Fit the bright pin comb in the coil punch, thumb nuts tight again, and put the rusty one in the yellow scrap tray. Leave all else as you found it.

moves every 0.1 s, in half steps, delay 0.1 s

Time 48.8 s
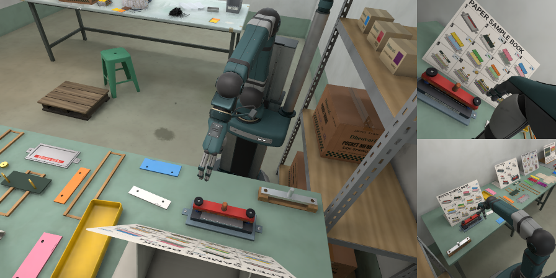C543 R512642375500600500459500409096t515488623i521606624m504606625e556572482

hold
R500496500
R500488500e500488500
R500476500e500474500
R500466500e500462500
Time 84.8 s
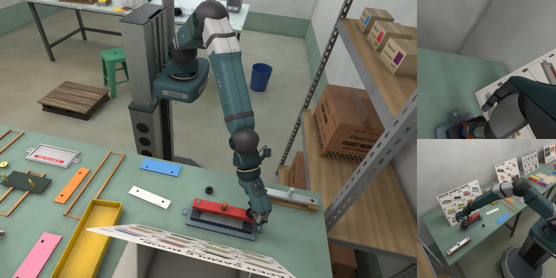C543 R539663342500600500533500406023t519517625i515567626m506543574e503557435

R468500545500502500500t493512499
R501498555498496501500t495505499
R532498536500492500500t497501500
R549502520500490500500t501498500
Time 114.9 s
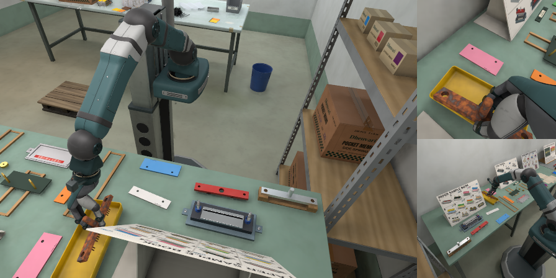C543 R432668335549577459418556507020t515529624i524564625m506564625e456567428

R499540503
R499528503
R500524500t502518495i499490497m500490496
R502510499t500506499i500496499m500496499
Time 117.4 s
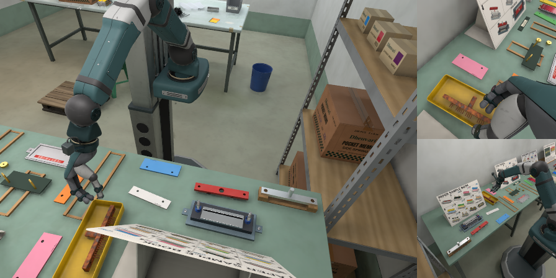C543 R432646351547576456418556510031t515524624i523569625m506570625e461544447

R538498602499494503500t500493500i500507500m500507500
R550504594498486505500
R560506583495476509500
R565506565494470511500
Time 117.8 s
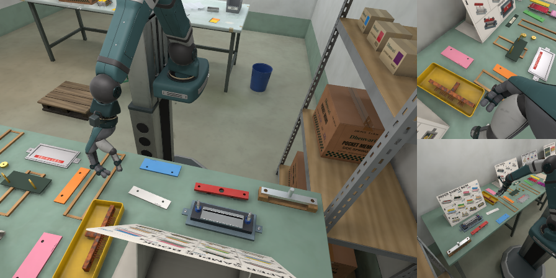C543 R442645373548577458415553500044t515518624i523576625m506576625e467534462

R565506545494468511500
R563506526494466511500
R560506516494466511500
R559506513494466511500
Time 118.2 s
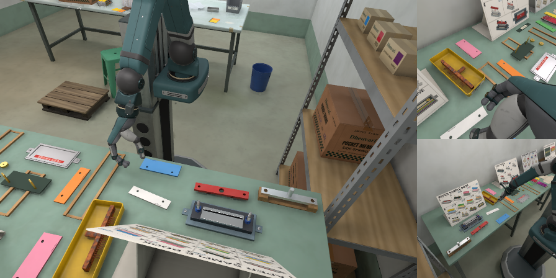C543 R455647381550580466413544477045t515517624i523577625m506577625e472531468

R560506510492466512500
R559506508492466512500
R558506506492466512500
R559506508492466512500
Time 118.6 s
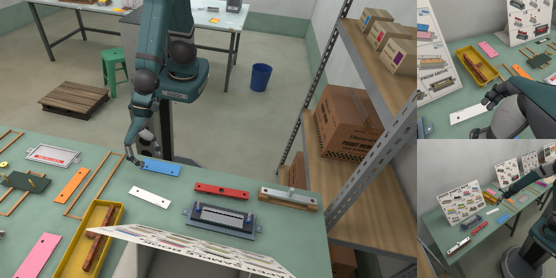C543 R465648383550583474417536457045t515517624i523577625m506577625e475530470

R557506509492468512500
R557506509491468513500
R559506508491468513500
R559506508491466513500
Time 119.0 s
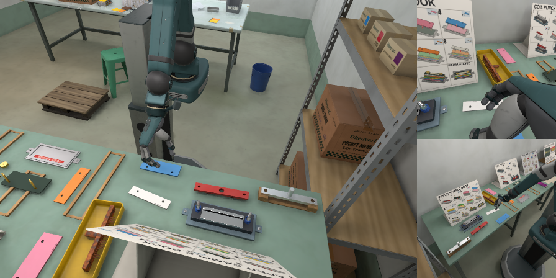C543 R478650385546587481429523434045t515517624i523577625m506577625e478529471

R559504508491468513500
R557506509491468513500
R557506509491468513500
R560506510491468513500
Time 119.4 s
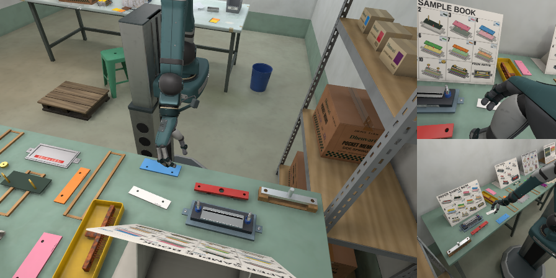C543 R489651387541590485445512417045t515517624i523577625m506577625e480529471

R560506510491468513500
R558506511489468514500
R558506511488468512500
R555504510490472511500
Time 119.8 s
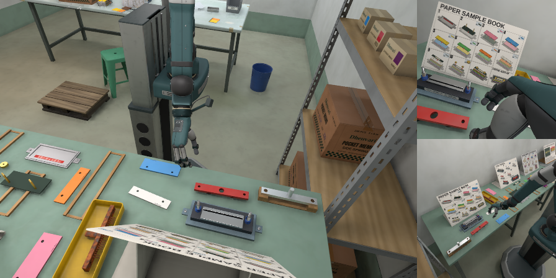C543 R498652389536592487462501407045t515517624i523577625m506577625e483529470

R548504509492474510500
R536504507493480508500
R524504504495488504500
R512502503
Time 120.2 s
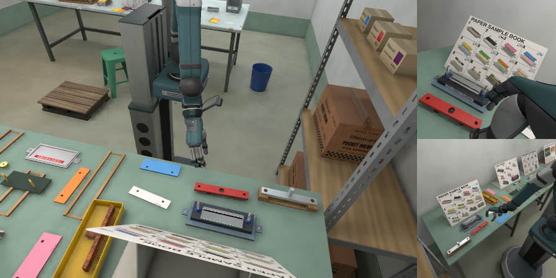C543 R507653391531594487479493402045t515517624i523577625m506577625e486530469

R507500501498498501500
hold
R502500499500500500500
hold
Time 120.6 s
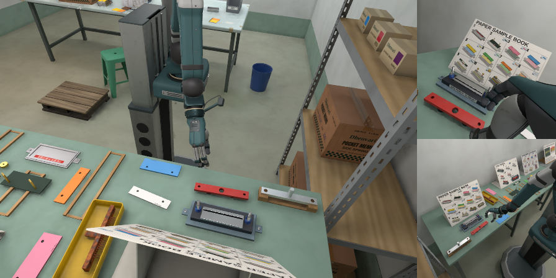C543 R508653391531594486480492402045t515517624i523577625m506577625e486530469

R500500500 B506500500
B517500500
B531500500
B542500500
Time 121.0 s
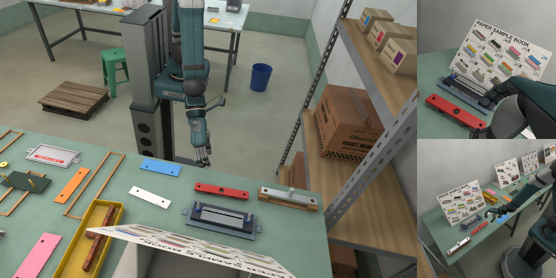C543 R514653390531594487480493402045t515517624i523577625m506577625e492530467

B551500500
B559500500
B564500500
B567500500
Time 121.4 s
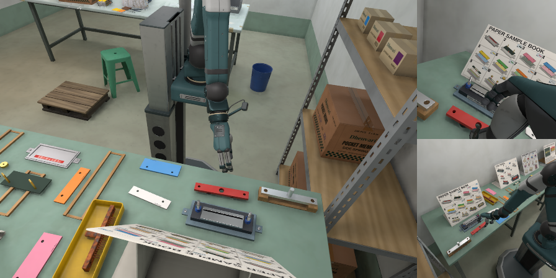C543 R533653385531594487480493402045t515517624i523577625m506577625e515530462

B566500500
B564500501
B558500501
B551500500
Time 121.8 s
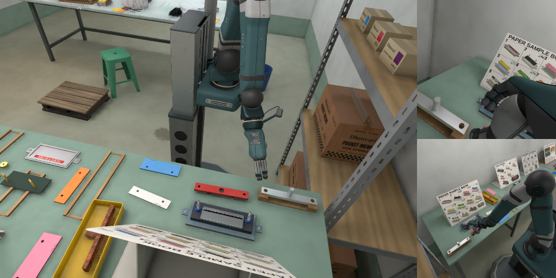C543 R560653379531594487480493402045t515517624i523577625m506577625e541530456

B541500500
B529500500
B516500500
hold
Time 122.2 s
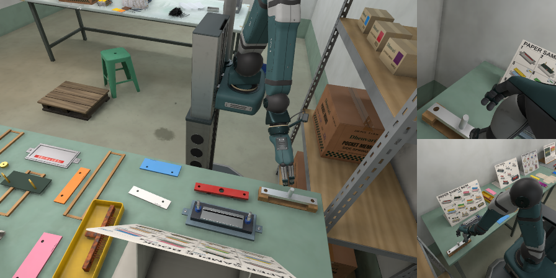C543 R576653375531594487480493402045t515517624i523577625m506577625e554530453

hold
hold
hold
R509520491504502498500
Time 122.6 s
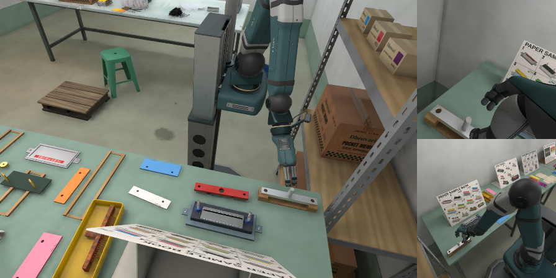C543 R576653375531594487480493402045t515517624i523577625m506577625e554530453

R514538483507504497500
R515552480509504496500
R514554483507504497500
R511550491
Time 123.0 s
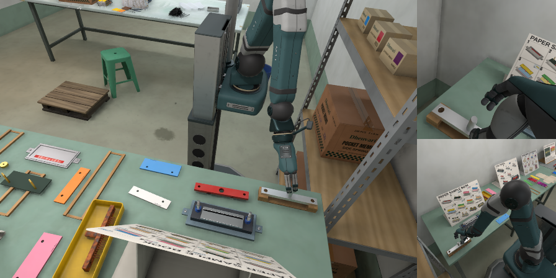C543 R578661372533594491478498402045t515517624i523577625m506577625e557535442

R506546495502502499500
R503544497
R500542500
R500538500500500500500
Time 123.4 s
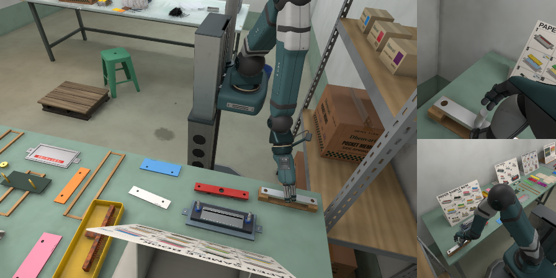C543 R580672371534594492477500403045t515517624i523577625m506577625e559541433

R500530500
R500518500
hold
hold
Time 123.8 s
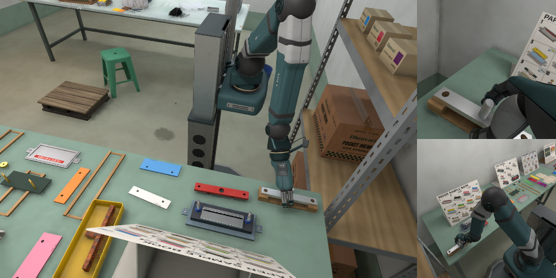C543 R580677371534594492477500403045t515517624i523577625m506577625e560544429

Rt501505500i500497500m500496500
hold
Ri500496500m500496500
Rt500503500i500497500m500496500
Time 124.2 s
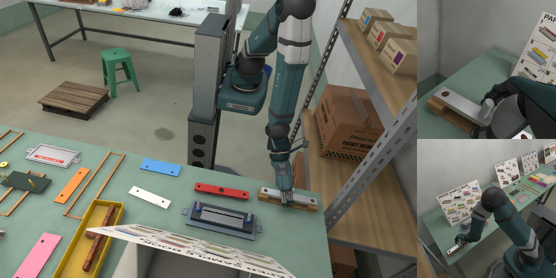C543 R580676371534594492477500403037t515521624i523574625m506573625e560544429

Rt500503500i500497500m500496500
Ri500497500m500496500
Rt500503500m500496500
Rt500503500i500497500m500496500
